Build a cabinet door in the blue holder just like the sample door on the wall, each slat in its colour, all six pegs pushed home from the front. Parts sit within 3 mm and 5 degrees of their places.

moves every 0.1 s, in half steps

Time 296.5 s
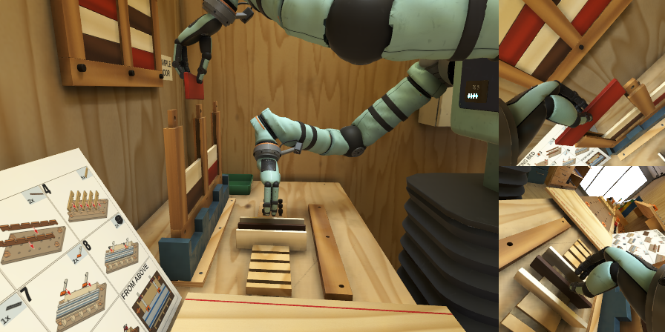C514 R513567418500600500491500400015t512525605i518553605m504553605e576538475 L474495410500600500600500491003t512468605i518451606m503452605e537481351

R502528498 L484502501506510501500
R500534498 L484504499506510501500
R501532496 L488506498506506503500
R503526496 L494508497504504503500
R504518499 L498510498
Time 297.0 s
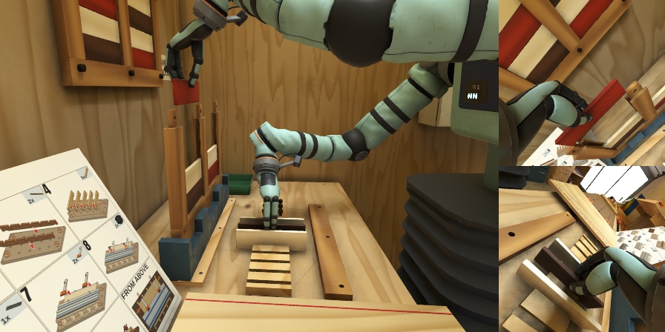C514 R513576418500600500491500400015t512525605i518553605m504553605e578540472 L470498410499600504599502484003t512468605i518451606m503452605e536482350

R504508499 L502514498
L504518499
L503524496
R500498500 L503526496
L503524496
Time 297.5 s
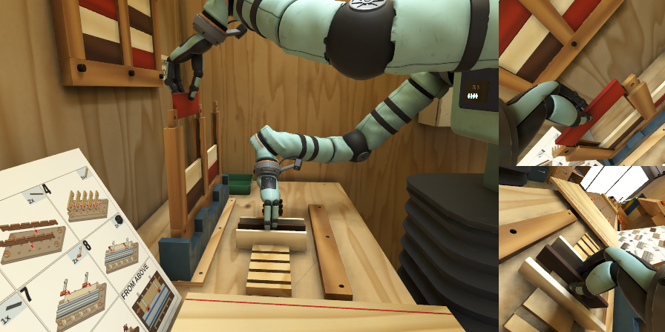C514 R514578418500600500491500400015t512525605i518553605m504553605e578541472 L470503410499600504599502484003t512468605i518451606m503452605e536487349

R502496498 L504520499
L504520499
L504524499
L503544496
L503566496
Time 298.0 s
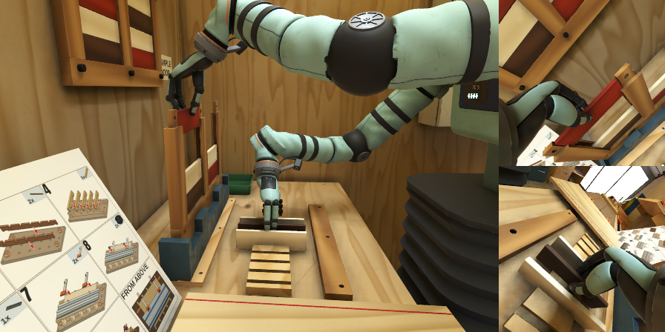C514 R514578418500600500491500400015t512525605i518553605m504553605e578541472 L470513410499600504599502484003t512468605i518451606m503452605e537492347

L502574498
L502570498
L504550499
L504528499
hold
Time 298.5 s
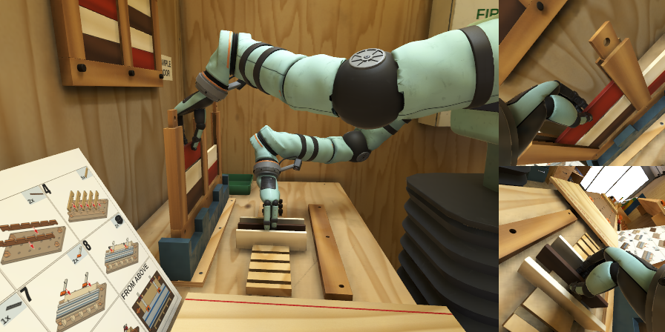C514 R513578418500600500491500400015t512525605i518553605m504553605e578541472 L470529410499600504599502484003t512468605i518451606m503452605e538501346

L502500498
hold
hold
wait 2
Rt501506499i501497500m499496499
hold
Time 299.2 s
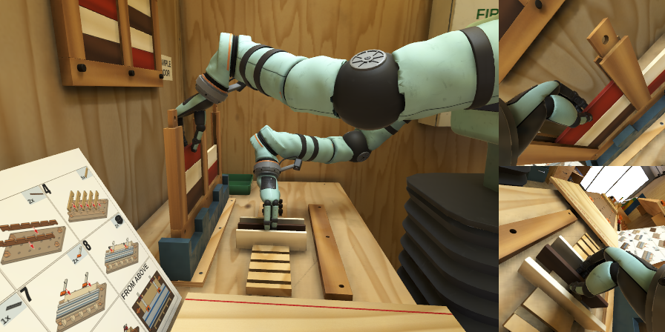C514 R513578418500600500491500400013t512526605i518552605m504552605e578541472 L470530410499600504599502484003t512468605i518451606m503452604e538501346

Rt501506500i500497500m500496500
Rt501506499i500496499m500496499
Rt501506499i499496499m501496499
Rt501508498i499495499m501495498
Rt500509498
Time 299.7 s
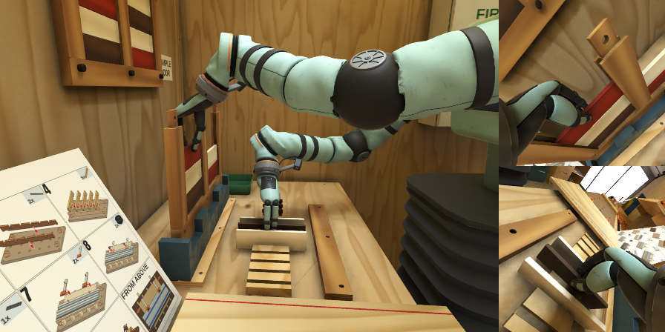C514 R513578418500600500491500400004t513532605i518548605m504548605e578541472 L470530410499600504599502484003t512468605i518451606m503452604e538501346

Rt500509497i500495498
Rt500510497
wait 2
R502466498 L503498496t500498499i500502499m500503499
R502438498 Lt501500500i500501500m500501500
R502434500500506502500 Lt500501500i500499500m500499500
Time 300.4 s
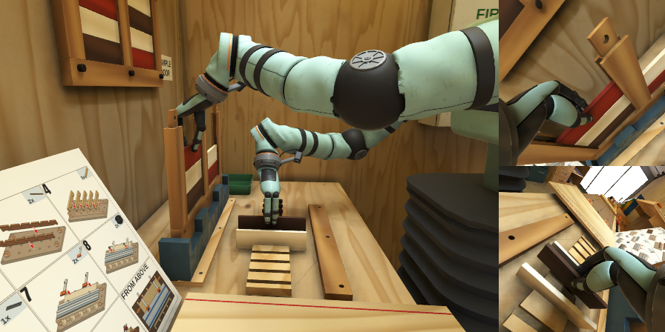C514 R514571418500600500491500400004t513532605i518549605m504548605e577539474 L470530410499600504599502484005t513469605i518451606m503452605e538501346

R500442502500512502500 Lt500501500i500498500m500498500
R497456508497522504500e504498511 Lt499501500i500497500m500497500
R494468511495530505500e517508509 L504492499t500502500i500497500m500497500
R494472513495534507500e518510511 L507464497500502500500t500505500i500497500m500496500
R493468515497536508500e518508511 L509440497500504500500t500504500m501498501
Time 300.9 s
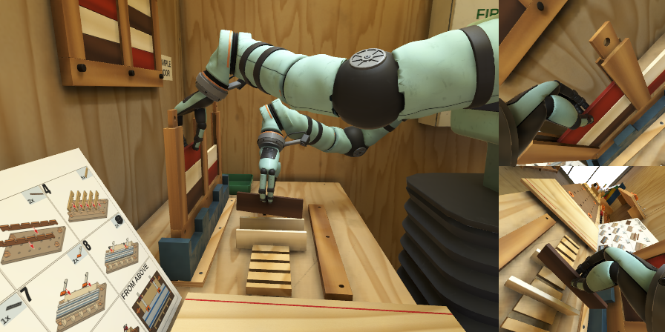C514 R512560420495600498469496405004t513532605i518549605m504548605e579538478 L470527410499600504599502483012t513472605i518448606m503448605e538500346

R493466517495536505500 L515452496500516500500
R493464519495536505500 L521474495498530500500
R490462521495536507500 L528492493498536498500
R490458525495534505500 L534502494500538498500
R489454527495536505500 L538510494500538498500
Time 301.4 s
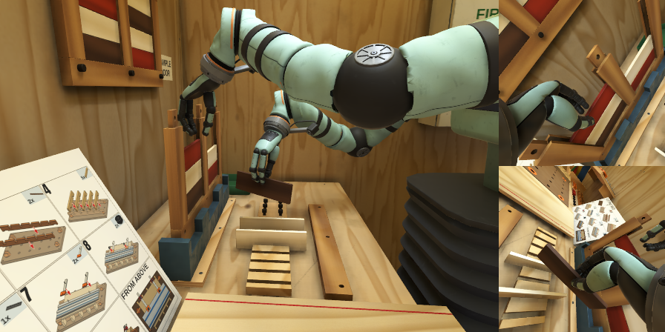C514 R509551427489599496439490422004t513532605i518549605m504548605e583539482 L476521409500600503591501458015t512475605i518446606m504447606e537501340

R489452529495536505500 L539518497498538498500
R489448531495536503500e495494505 L543524497498538498500
R486444532496536501500 L547530498500538498500e507528471
R482440535494536501500 L547536496500538498500
R481436537494536501500 L547540496500538500500
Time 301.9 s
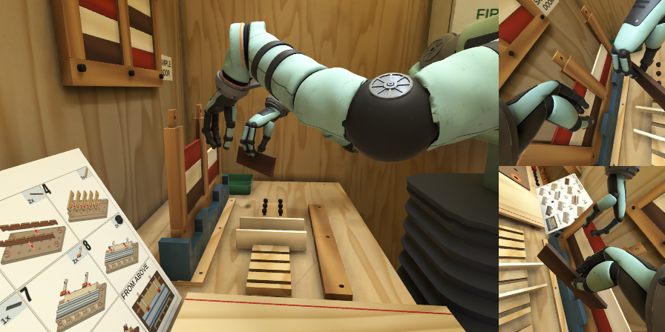C514 R504536436485599495416484448004t513532605i518549605m504548605e581536485 L488529409502600502570500428015t512475605i518446606m504447606e539509332

R479432539496536499500 L549544496500538500500
R475424542496534497500 L551548497500538498500
R470418544497534495500 L549550498500538498500
R466416543497536491500e451436504 L547552498500538500500
R462414542500536490500e444426497 L545554498500538500500
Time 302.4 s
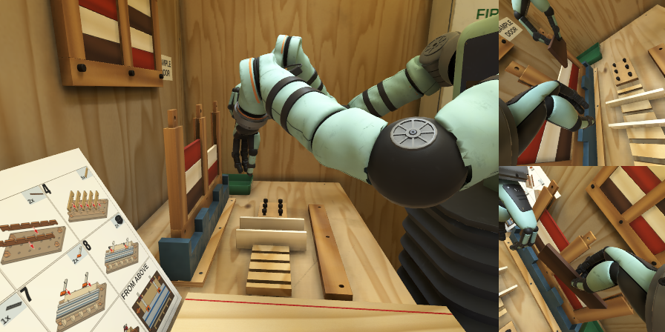C514 R496516448488599496403487480004t513532605i518549605m504548605e571522489 L501543409502600501540500408015t512475605i518446606m504447606e544520327

R457412537500534488500e442416492 L543554497500538500500
R450414530502532486500 L539556498500536502500
R445422523504528487500 L535554498500536502500
R449446514506520491500 L531552497500538500500
R457472505505512497500 L525550498500536502500
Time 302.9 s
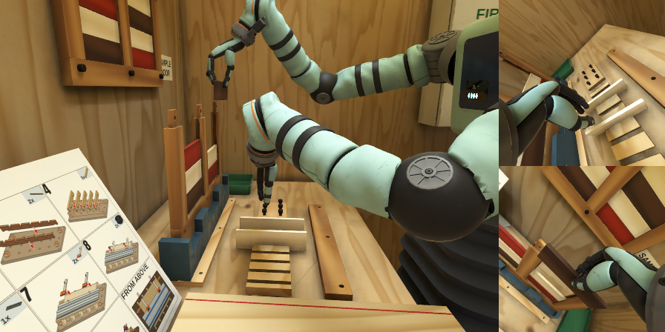C514 R482496456500600499400500507004t513532605i518549605m504548605e556498483 L511559409501600501505500400015t512475605i518446606m504447606e549528326

R476488500 L516546499500526502500
L510540500498516500500
L506522499
L504504499500502500500
R504498499500500500500
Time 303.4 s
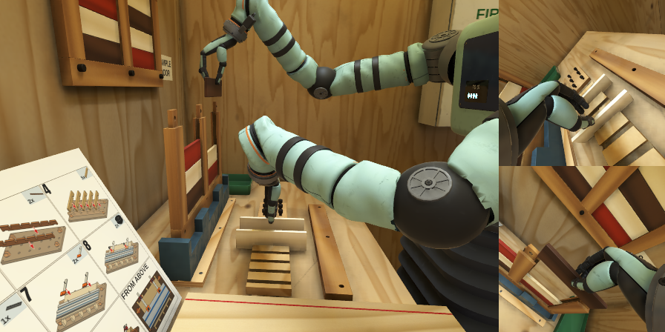C514 R479495457500600500400500509004t513532605i518549605m504548605e554496481 L513568409501600500490500400015t512475605i518446606m504447606e551530328

R503496496
hold
hold
hold
L502496500
L502496502
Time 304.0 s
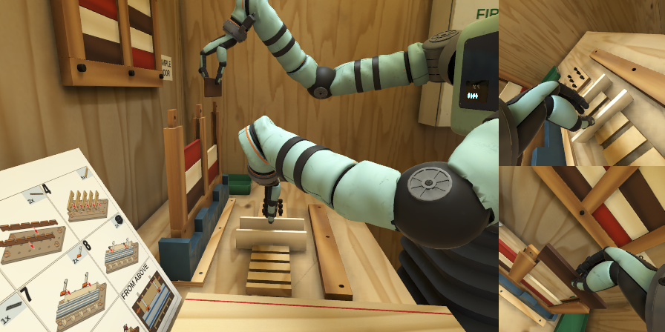C514 R479495457500600500400500510004t513532605i518549605m504548605e554496481 L513567409501600500490500400015t512475605i518446606m504447606e551530328

hold
hold
hold
R492500499501498496500 L503514496500500502500
R482504501501496494500 L503530496
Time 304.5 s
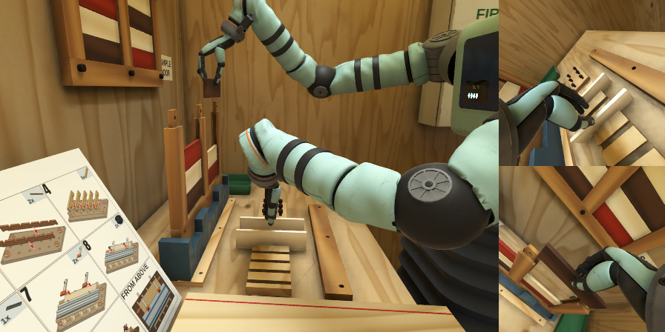C514 R477496457502600500400502508004t513532605i518549605m504548605e554496480 L513570409500600500490500400015t512475605i518446606m504447606e551531328

R482504499503496494500 L501534496502498502500
R488506498503496496500 L500532498
R496508499 L502526498500500500500
R500508500 L502518498
R502512500 L504508499
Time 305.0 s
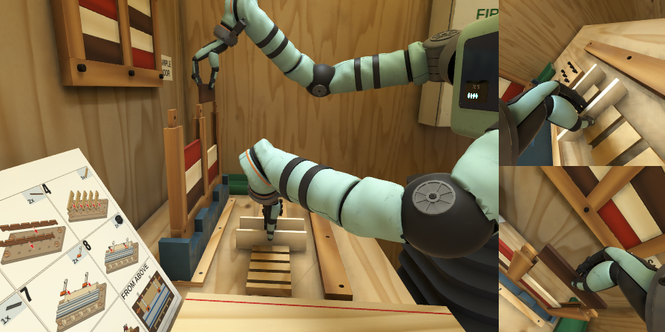C514 R474499457504600501400504506004t513532605i518549605m504548605e553495478 L513578409500600500491500400015t512475605i518446606m504447606e554534329

R502520498
R503524496
R502526498
R504524499
R504518499
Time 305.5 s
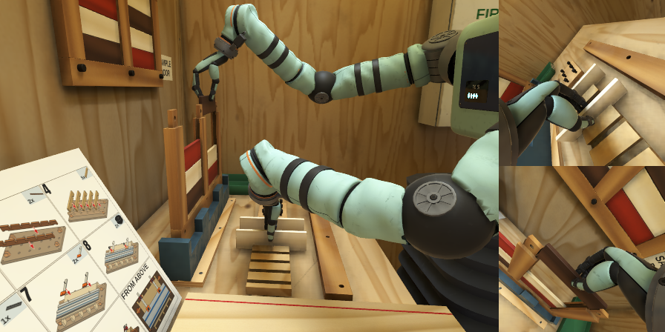C514 R474506457504600502400504506004t513532605i518549605m504548605e554499479 L513578409500600500491500400015t512475605i518446606m504447606e554534329

R502520498
R502526498
R504544499
R503564496
R502572498
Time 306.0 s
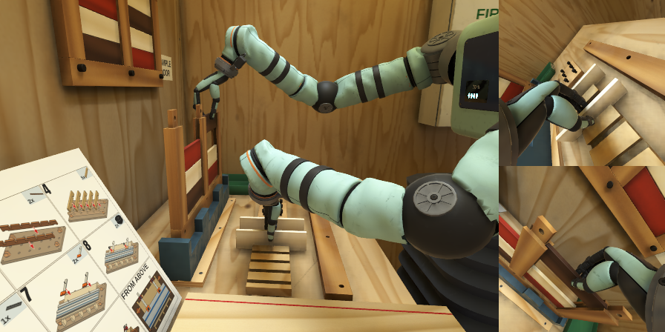C514 R474519457504600501400504506004t513532605i518549605m504548605e557506480 L513578409500600500491500400015t512475605i518446606m504447606e554534329

R502570498
R502550498
R504528499
R504510499
R502500498
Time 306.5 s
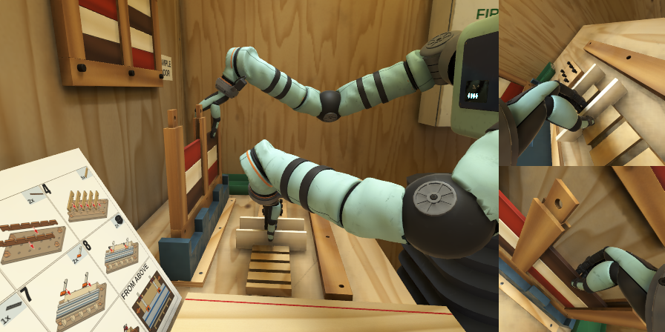C514 R474530457504600501400504506004t513532605i518548605m504548605e560513481 L513578409500600500491500400015t512475605i518446606m504447606e554534329

hold
hold
Lt501494500i501504500m500505499
hold
Lt501493499i500504499m500505498
Lt501493498i499505498m500505498
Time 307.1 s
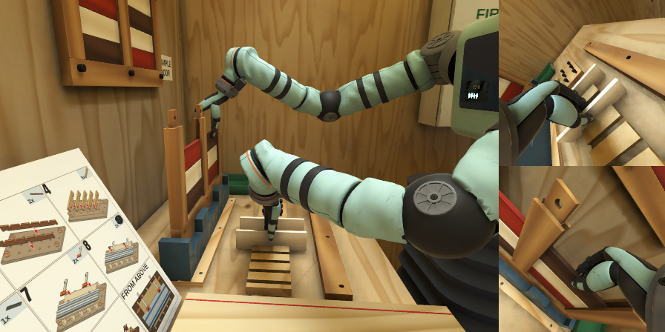C514 R474530457504600501400504506004t513532605i518548605m504548605e560513480 L513578409500600500491500400006t513470605i518451605m503452605e554534329

Lt501490498i499505499m500505498
Lt500491497
Lt500491497m500506497
Lt500490497i500506498
hold
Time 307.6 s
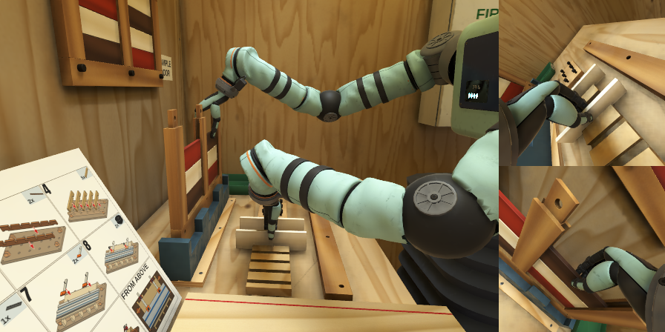C514 R474530457504600501400504506004t513532605i518548605m504548605e560513480 L513578409500600500491500400004t513469605i518452605m503452604e554534329

Lt499490497
hold
hold
Rt500502499i500498499m500498499 L502466498
R502496498t501500500i500499500m500499500 L502438498
Rt500499500i500501500m500501500 L500434500502496500500e487484494
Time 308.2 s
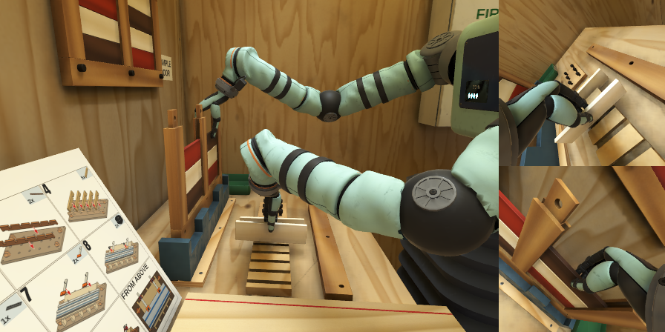C514 R474530457504600501400504506005t513531605i518549605m504548605e560513480 L513571409499600500491500400004t512469605i518452605m503453604e552532328

Rt500499500i500502500m500502500 L498442500502488502500
Rt500499500i500503500m500503500 L494452501505478505500
Rt500498500i500503500m500503500 L489460502509470506500
Rt500495499i500503500m500503500 L487462502509466506500
Ri500501500m500501500 L487460502509466506500
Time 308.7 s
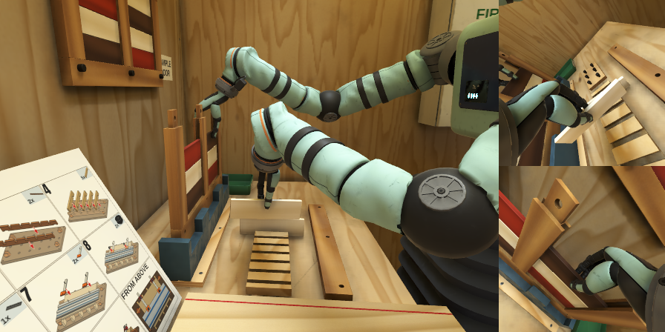C514 R474530457504600501400504506012t513528605i518552605m504552605e560513480 L510559409495600505513506401004t512469605i518452605m503453604e552531324

Rm500501500 L486454502510466504500
Rt499499500 L484450501508464503500
Ri499500500 L482446501508464503500
R502492498 L480442501508464501500
R504466499500498500500 L479438503508464501500
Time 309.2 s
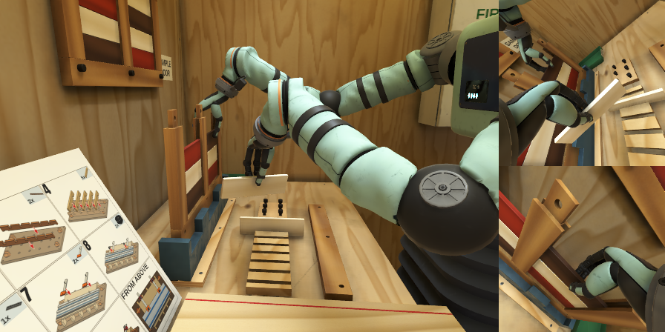C514 R474529457504600501400504506015t513525604i518553605m504553605e560513480 L504546410490599510545513412004t512469605i518452605m503453604e551530324

R507444497500494500500 L477434502508466501500e486486522
R512454492500482502500 L475432502506466499500
R518478487497468504500 L474430500505464497500
R525494482497462504500 L473428502503464494500
R530504479497462504500 L471426501503464494500
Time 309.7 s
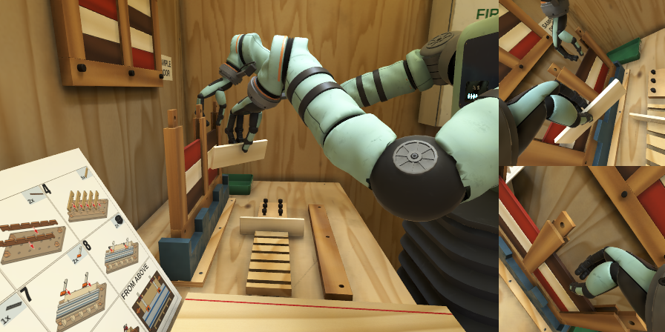C514 R478522455502600501401502485015t512525604i517553605m504553605e560511483 L497527411489599511572516433004t512469605i518452605m503453604e545522331

R533510475497462504500 L470426499501464494500
R535516472498462502500 L470428499499464494500
R538524468498462502500e518532499 L470430499497466493500
R540530466498462502500e519536495 L468432497497466493500e475422528
R543534465500462502500 L468436497495464491500e477414527
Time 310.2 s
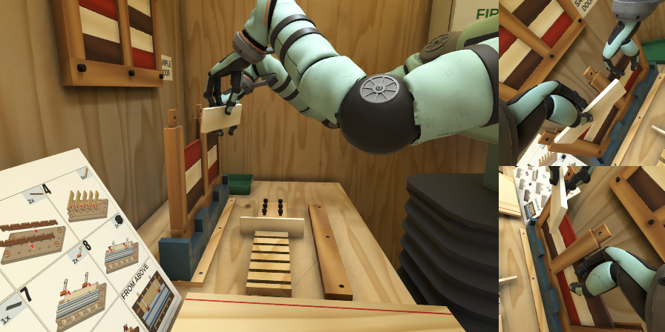C514 R487528447499600499413498451015t512525604i517553605m504553605e566519485 L487509411493599507592509461004t512469605i518452605m503453604e538505341

R543538463500460502500 L466440494495466491500e482414532
R545544463500460500500 L468444495493468493500e490416533
R545546463500462500500 L468450495493468493500e500424538
R544548465500462500500 L466466496495478495500e504440537
R544550465500462498500 L466482496498488500500
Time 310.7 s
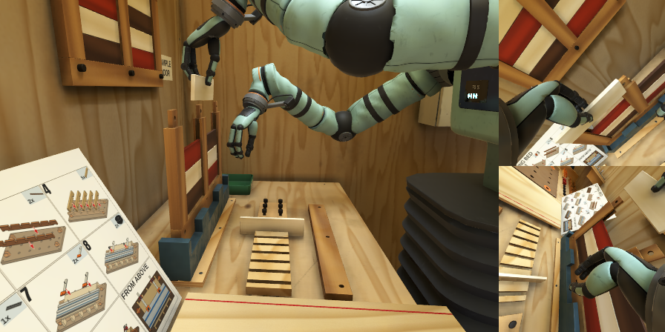C514 R499540438497600499437498423015t512525604i517553605m504553605e573529484 L477496410500600500599500489003t512469605i518452605m503453604e536484350

R543552465500462498500 L480492497
R540552466502462498500 L494496497500500502500
R540552470502462498500 L501498496
R539552472500462498500
R534550477500462498500e508520479
